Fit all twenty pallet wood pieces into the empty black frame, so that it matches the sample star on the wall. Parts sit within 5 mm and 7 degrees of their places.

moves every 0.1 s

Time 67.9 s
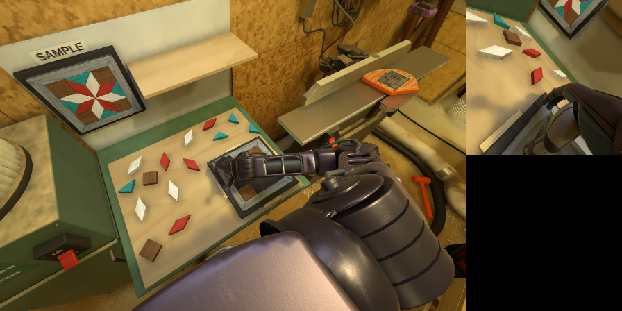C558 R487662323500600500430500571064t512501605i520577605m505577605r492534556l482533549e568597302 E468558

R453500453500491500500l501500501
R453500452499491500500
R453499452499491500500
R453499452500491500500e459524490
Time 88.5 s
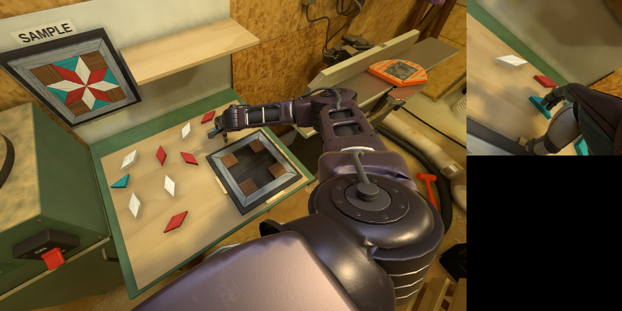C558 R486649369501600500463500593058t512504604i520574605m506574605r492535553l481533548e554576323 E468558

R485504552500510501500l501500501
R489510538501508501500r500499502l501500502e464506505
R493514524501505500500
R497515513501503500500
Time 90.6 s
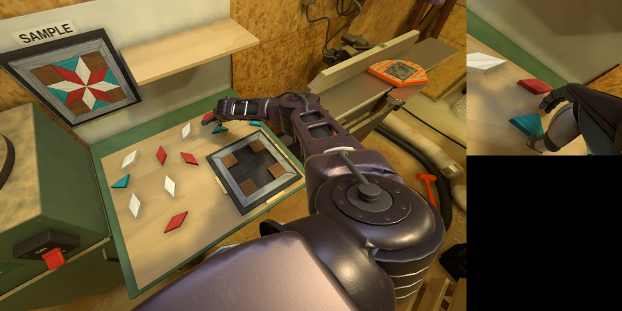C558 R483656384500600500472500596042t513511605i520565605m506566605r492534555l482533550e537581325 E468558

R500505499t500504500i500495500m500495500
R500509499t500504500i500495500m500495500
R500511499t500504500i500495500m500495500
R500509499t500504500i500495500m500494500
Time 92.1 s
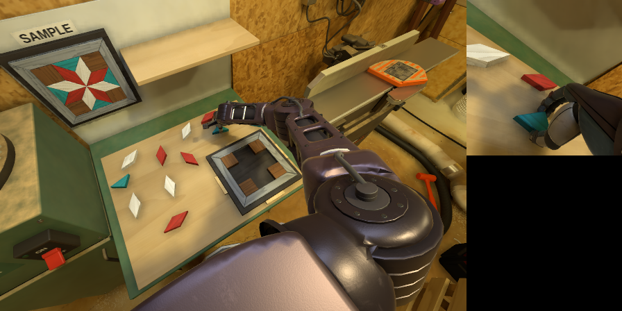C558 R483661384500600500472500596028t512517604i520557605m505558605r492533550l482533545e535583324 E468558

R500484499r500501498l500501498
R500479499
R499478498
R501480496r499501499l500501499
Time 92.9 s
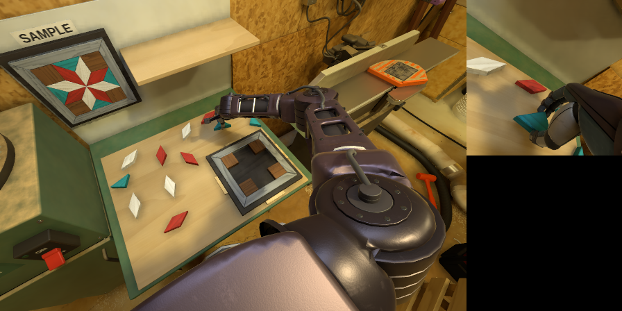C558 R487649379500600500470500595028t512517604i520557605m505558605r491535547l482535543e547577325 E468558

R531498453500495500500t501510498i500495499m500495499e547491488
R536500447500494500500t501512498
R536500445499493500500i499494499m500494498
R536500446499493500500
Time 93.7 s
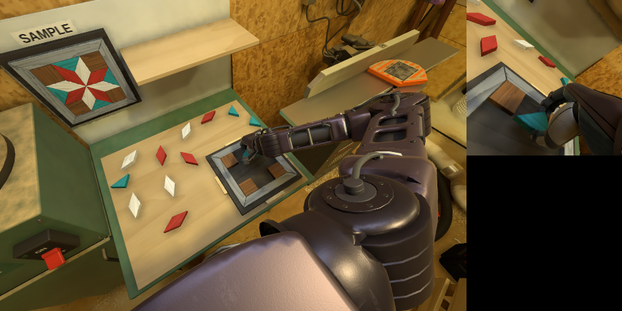C558 R513649340500600500455500590027t512517604i520557605m505558605r491536547l482535543e580568310 E468558

R534501448500493500500
R529504456499494500500
R521508468499496500500
R513511480t501510498i499495499m500496499
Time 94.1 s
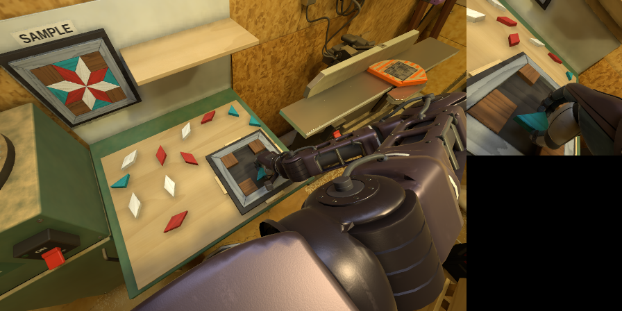C558 R525650323500600500448500586027t512517604i520557605m505558605r491536547l482535543e589563303 E468558

R506511489t501508498i499496499m500497499
R502507495
Rm500496499
hold
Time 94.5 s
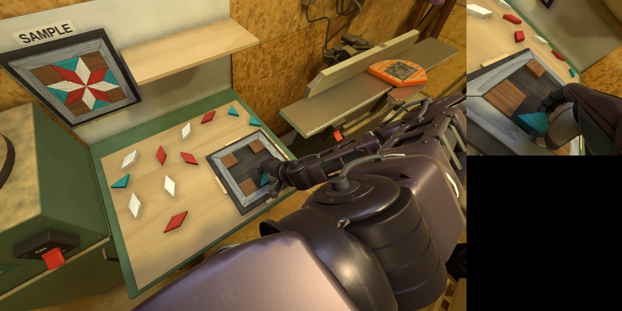C558 R527653320500600500448500585028t513517604i520557605m505558605r491536547l482535543e589563302 E468558

R499500500
hold
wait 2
R499500501
hold
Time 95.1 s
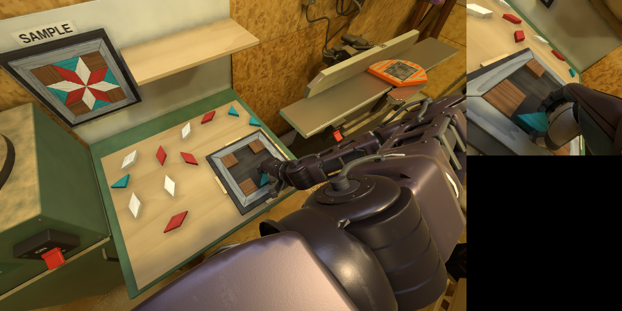C558 R527653320500600500448500585028t513517604i520557605m505558605r491536547l482535543e589563302 E468558

R498500501
hold
R499500500
hold
R500501500501499500500
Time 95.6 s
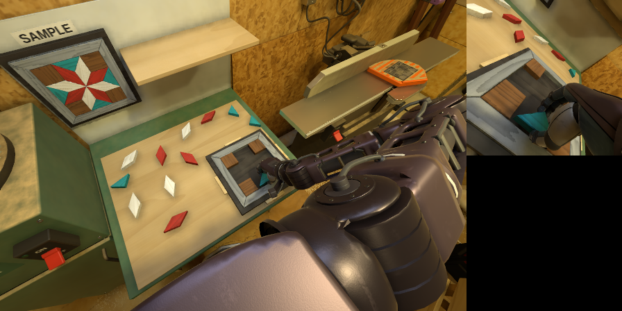C558 R527653320500600500448500585028t513517604i520557605m505558605r491536547l482535543e589564302 E468558

R499502500502499500500
R498504500502499501500
R498505500
R499505499
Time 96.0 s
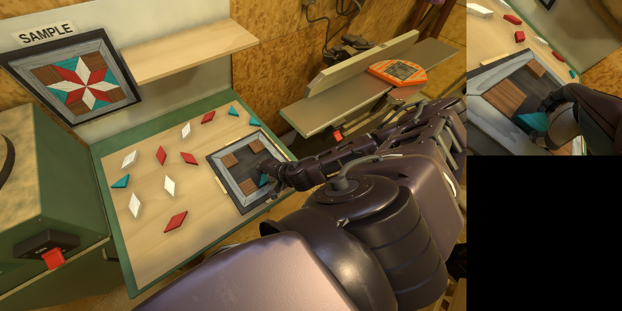C558 R526655320499600502447498585028t513517604i520557605m505558605r491536547l482535543e588565303 E468558

R500505498
R500504498
hold
R499500499
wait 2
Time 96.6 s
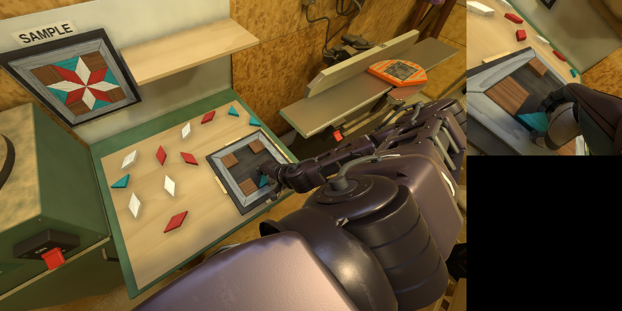C558 R527656320499600502447498585028t513517604i520557605m505558605r491536547l482535543e588566303 E468558

hold
Rt500506499i499497499m500497499
R499499499t500502500i500499500m500499500
R499497499t500499500i500501500m500501500
R500495500t500497500i500503500m500503500
R500491500t500495500i500505500m500505500
R499488500t500486500i500516500m500516500r500500501l500499503
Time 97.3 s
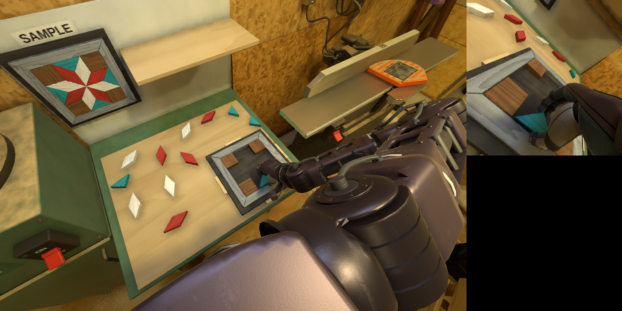C558 R527654320499600502447498585035t512514604i520560605m505561606r491536547l482535543e589565302 E468558

R498487502t500491500i500514500m500513500r500498505
R498488507500501500500i500509500r500499504l501498505
R497491517500503500500i500502500l500500503
R497493529500505500500r500500502l500500502
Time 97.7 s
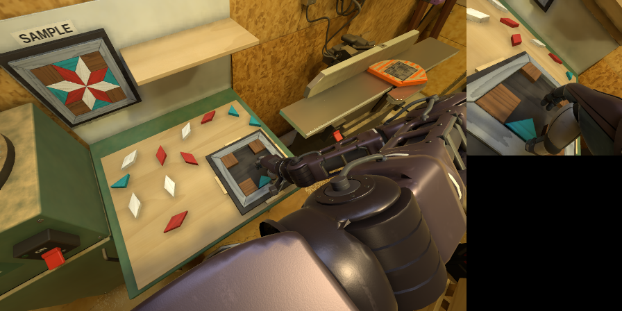C558 R526650322499600502448498585056t512505604i520574606m505574606r492534551l482533547e590562302 E468558

R496497543500508500500l500500501
R494498554500510500500m500499500r500500502l500500501e487504514
R493499560499511499500r500500502l500500501
R493499563500511499500
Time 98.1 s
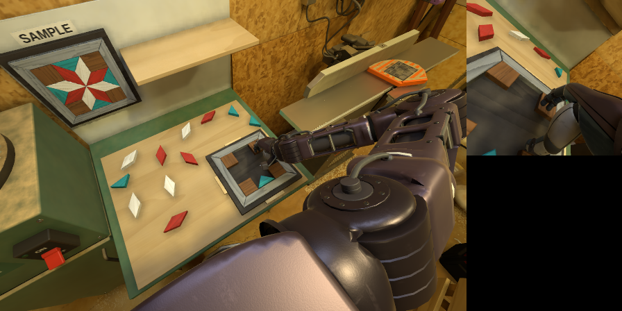C558 R524649342500600501459499591057t512505604i520574606m505574606r492534554l482534549e585563307 E468558

R493500561500511500500
R493499560500511500500r500500501l501500501
R494499560500511500500
R494499561500511499500
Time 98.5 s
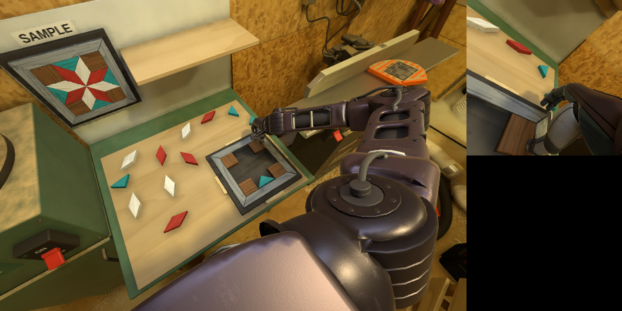C558 R522649366500600500473500596056t512505604i520574606m505574606r492534555l482534550e576567314 E468558

R494499561500511499500l500499500
R493500559500511499500
R495505549501509500500
R496510536501507500500e464511513
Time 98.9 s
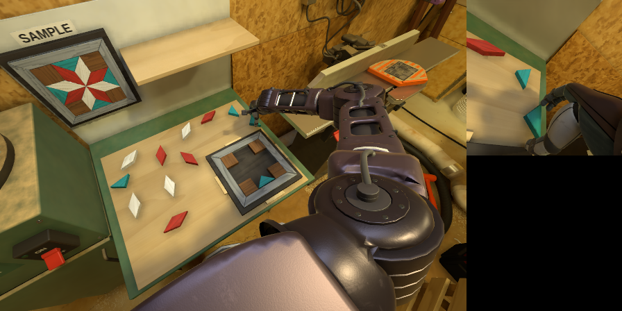C558 R520650389500600499487501599056t512505604i520574606m505574606r492534555l482533550e562572321 E468558

R498515522
R499516512501502499500
R500512503
R501505500
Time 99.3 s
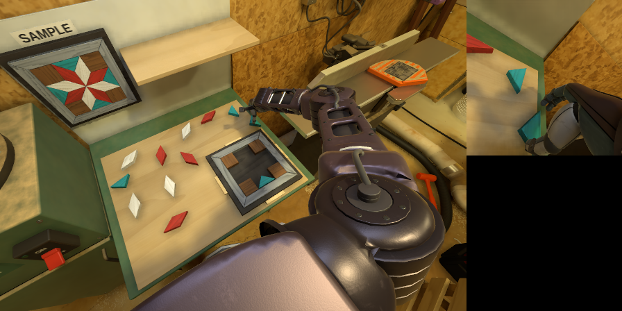C558 R520655395500600500491500600056t512505604i520574606m505574606r492534555l482533550e553576323 E468558

hold
hold
hold
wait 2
R500499498
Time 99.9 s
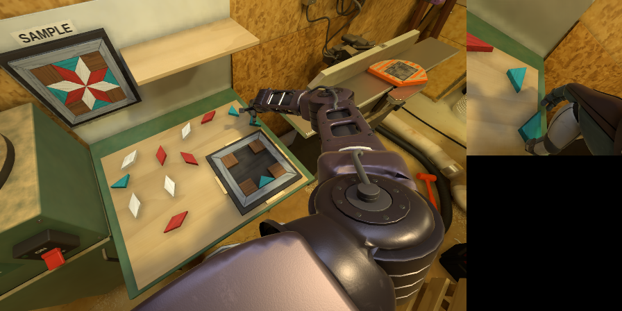C558 R520656395500600500491500600056t512505604i520574606m505574606r492534555l482533550e553576323 E468558

hold
R500499498
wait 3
R500504499500501500500
R501508500
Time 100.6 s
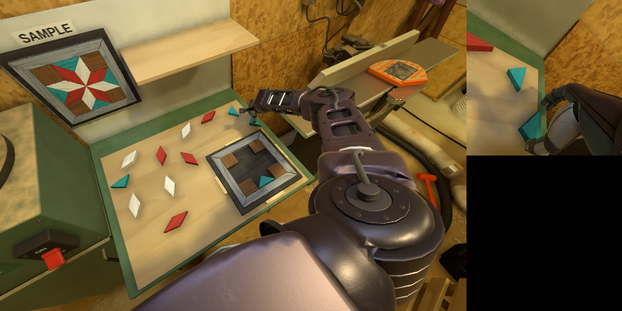C558 R520656395500600500491500600056t512505604i520574606m505574606r492534555l482533550e553576323 E468558

R501511500
R500510500
R499509499
R499506498
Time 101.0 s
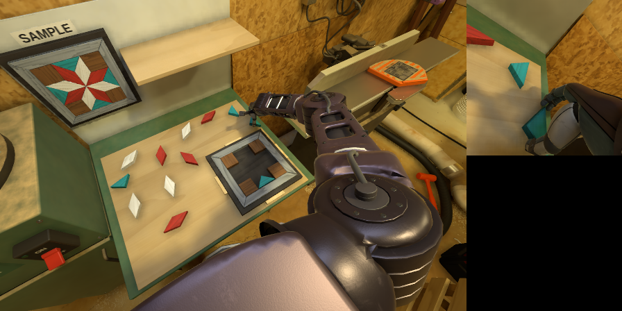C558 R520660396500600500491500600056t512505604i520574606m505574606r492534555l482533550e550579323 E468558

R500503498
hold
hold
hold
Rt501509501
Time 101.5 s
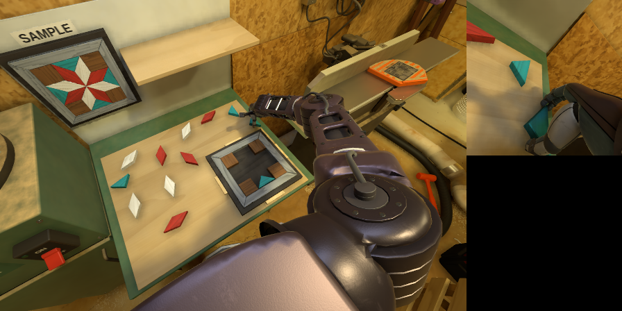C558 R520661395500600500491500600056t512505604i520574606m505574606r492534555l482533550e549580323 E468558

Rt500507501
Rt500509501
Rt501509500
Rt501509500
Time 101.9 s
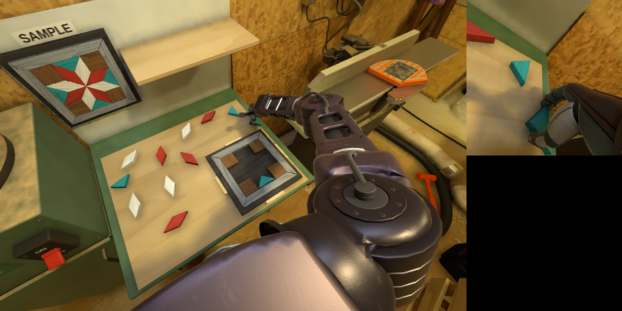C558 R520661395500600500491500600046t513515605i520574606m505574606r492534555l482533550e549580323 E468558

Rt501509500
Rt500509499
Rt499509499
Rt499509499
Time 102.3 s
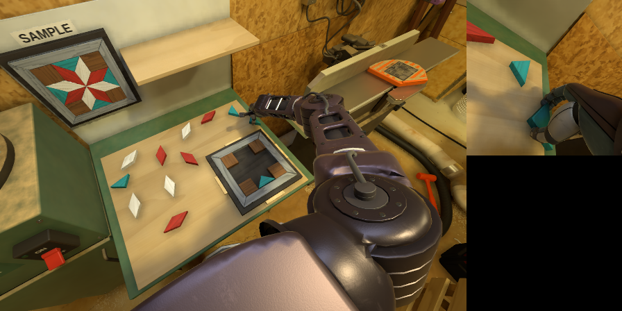C558 R520661395500600500491500600041t513522605i521575605m505575606r492534555l482533550e549580323 E468558

Rt499509499i499498500
Rt500509499m500497500
hold
hold
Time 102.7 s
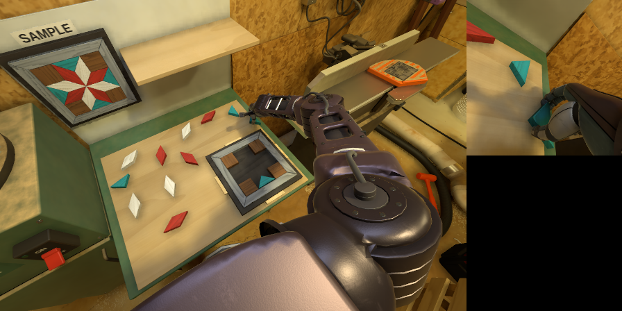C558 R520661395500600500491500600039t512524606i521576605m504576606r492534555l482533550e549580323 E468558

R499491499
R499483499
R500478499
R501479498
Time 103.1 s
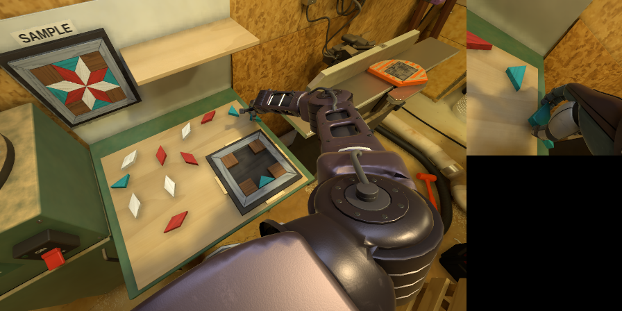C558 R520656396500600500491500600039t512525606i521576605m504576606r492534555l482533550e552577323 E468558

R500480496
R501483492
R503487481
R506491470
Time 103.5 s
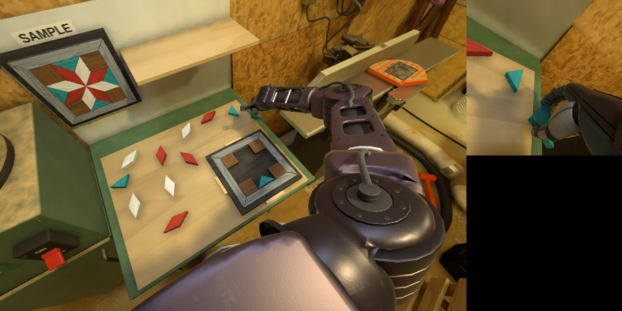C558 R521650391500600500491500600039t512525606i521576605m504576606r492534555l482533550e559573322 E468558

R510496456500501500500e535488486
R513498445
R513499438
R513500437500501500500
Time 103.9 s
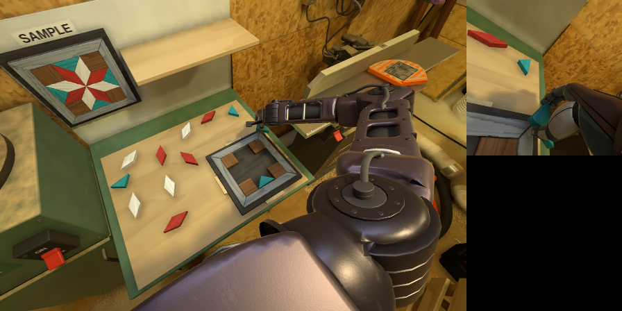C558 R525649374500600501492499600039t512525606i521576605m504576606r492534555l482533550e573568316 E468558

R514501437
R513502439499501500500
R511504449499501500500
R508508462
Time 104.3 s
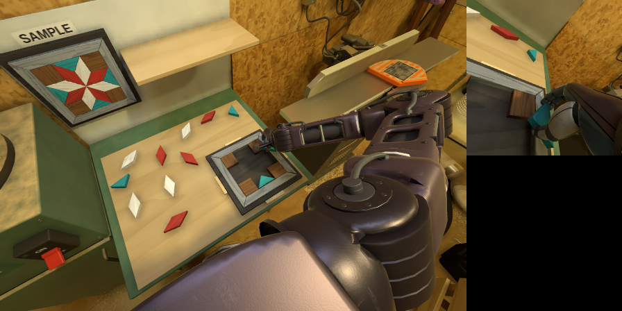C558 R531649349500600501494499600039t512525606i521576605m504576606r492534555l482533550e583565309 E468558

R505512476
R503512487
R500508494
hold
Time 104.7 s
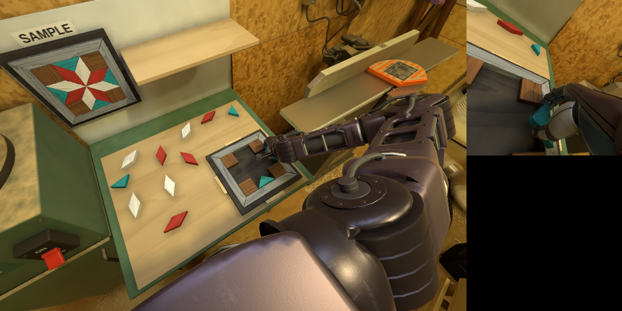C558 R532653344500600501494499600039t512525606i521576605m504576606r492534555l482533550e584566307 E468558

R499500499
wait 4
R499500500
hold
R499500500
hold
hold
R499500500500501500500
R500501500499501500500
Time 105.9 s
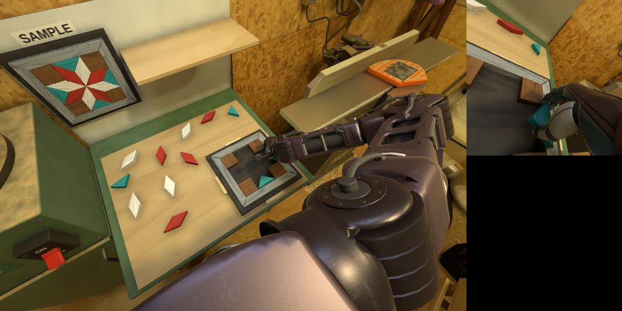C558 R532654344500600501495499600039t512525606i521576605m504576606r492534555l482533550e584567307 E468558

R500503499
R500503499
R499504499
R499504500
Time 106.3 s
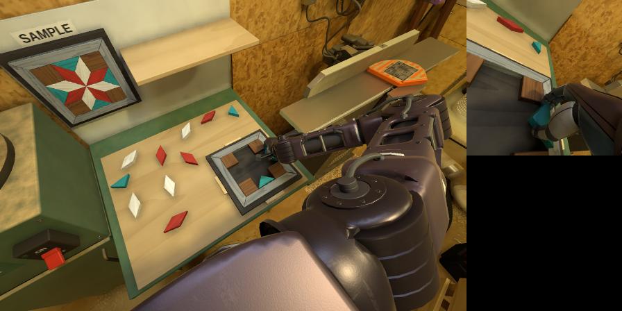C558 R532655344500600500495500600039t512525606i521576605m504576606r492534555l482533550e583567307 E468558

R499504500
R500503500
hold
R501500500
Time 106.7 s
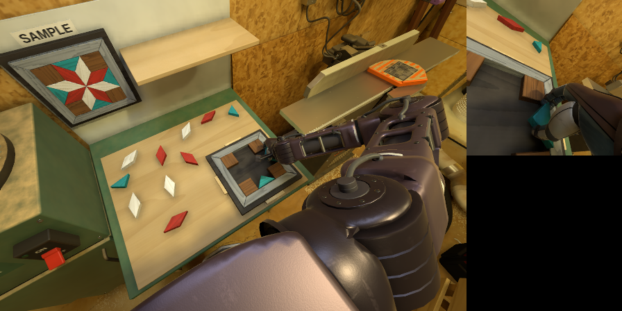C558 R532656345500600500495500600039t512525606i521576605m504576606r492534555l482533550e583568308 E468558

Rm500498500
hold
hold
Rt500505499i499498500
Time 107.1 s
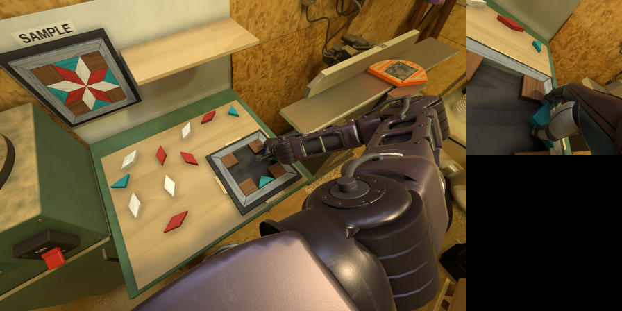C558 R532656345500600500495500600039t512525606i521576605m504577606r492534555l482533550e583568308 E468558

R499499500t500501500i500499500m500499500
R499497500t500499500i500501500m500501500
R499495500t500497500i500503500m500503500
R499491499t500495500i500506500m500505500
R499488499t500477498i499511499m501513499
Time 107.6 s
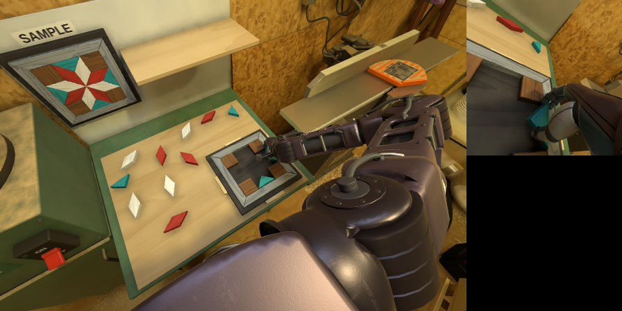C558 R532655345500600500495500600046t512522606i521579605m503580606r492534555l482533550e584567307 E468558

R499487499i499507500m501509500
R500489499t501485499i499502500m501502500
R500491499i499495501m501494500
R499494500t500499500i500492500m501491500
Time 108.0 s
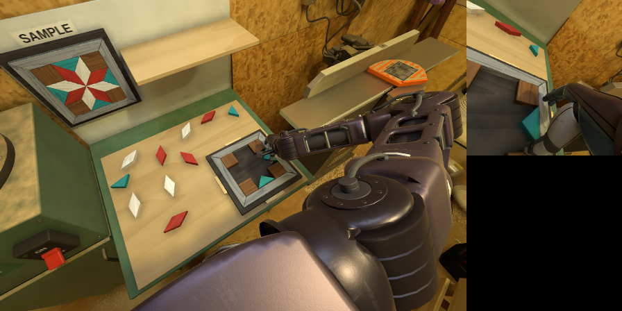C558 R533650345500600500495500600071t513501605i520584606m505586606r492534555l482533550e585564306 E468558

Ri500492500m501491500
hold
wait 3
R499499499
hold
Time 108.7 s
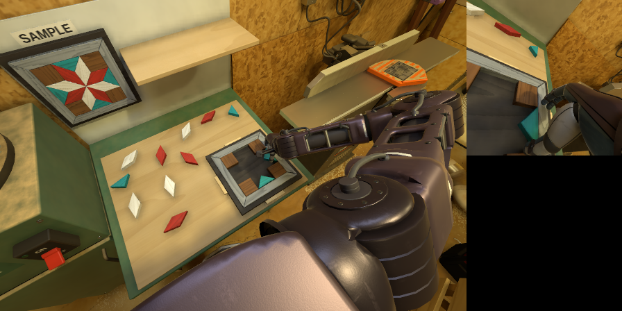C558 R532649345500600500495500600063t512502605i520576606m506577606r492534555l482533550e585564306 E468558

R500498500e502499500
Re503502499
Re504504498
Re505506497
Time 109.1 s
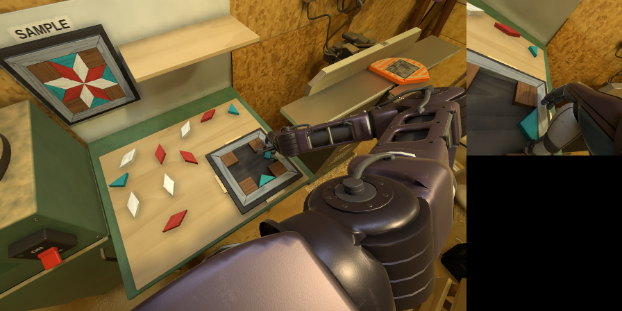C558 R533646345500600500495500600063t512502605i520576606m506577606r492534555l482533550e586562306 E468558

Re505507496
Re506509495
R499499499e506510494
Re506510495
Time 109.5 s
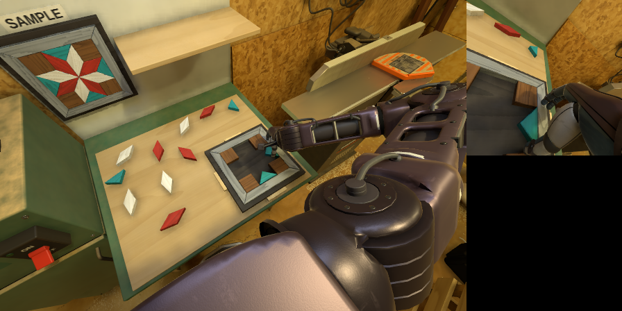C558 R532639345500600500495500600063t512502605i520576606m506577606r492534555l482533550e588558305 E468558

Re506510495
Re506511494
Re507513493
Re506514493
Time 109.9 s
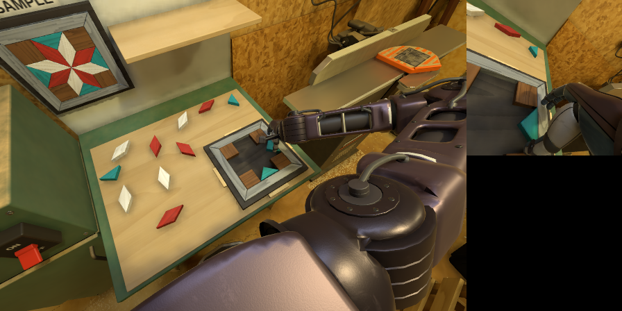C558 R532631345500600500495500600063t512502605i520576606m506577606r492534555l482533550e590555302 E468558

Re506514493
Re506514493
Re505515493
Re505516493
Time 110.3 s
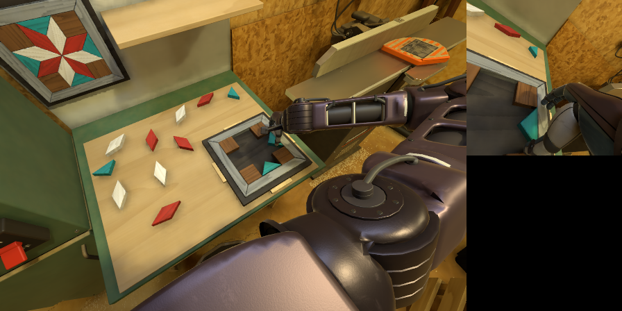C558 R533621345500600500495500600063t512502605i520576606m506577606r492534555l482533550e593551300 E468558

R499500500e505515493
Re504513494
Re503510496
R499501499e502508497
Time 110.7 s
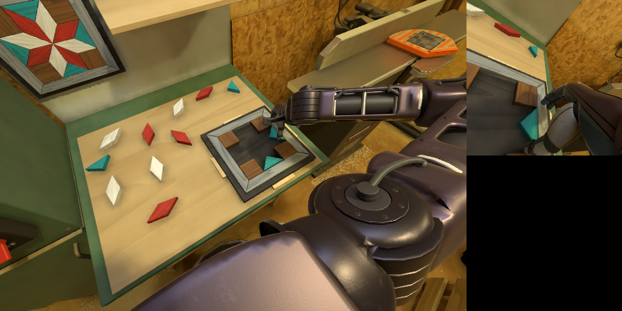C558 R532614345500600500495500600063t512502605i520576606m506577606r492534555l482533550e594549298 E468558

Re502506497
hold
hold
hold
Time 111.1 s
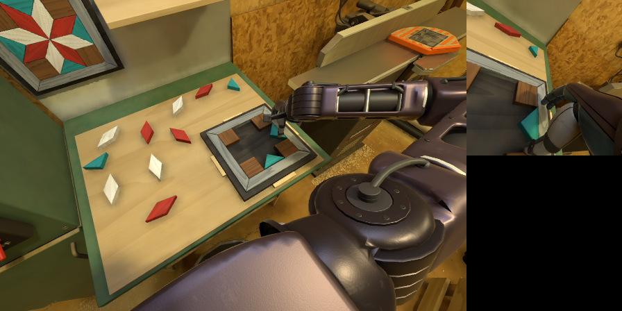C558 R533612345500600500495500600063t512502605i520576606m506577606r492534555l482533550e594548297 E468558

R499500500
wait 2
R498500502t500502500m500499500
R495499506t500507500i500497500m500497499r500500499l500500499
R490499515t500502500i500499500m500499500r500499500l501500500
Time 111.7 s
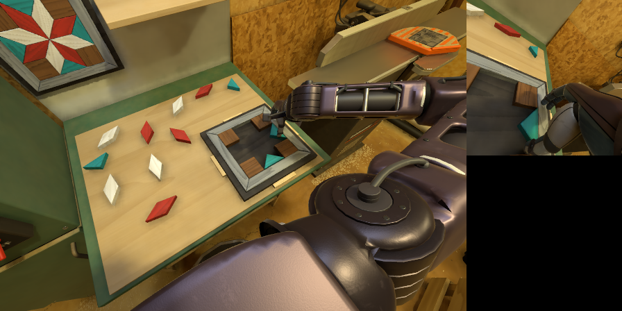C558 R532612346500600500495500600059t512504605i520576606m506576605r492534555l482533550e594549298 E468558

R485499526t500506500i500497500m500496500r500500499l500500499
R478500538501501500500t500499500i500499500m500499500r500500501l500500501
R473500548
R470500553500501500500
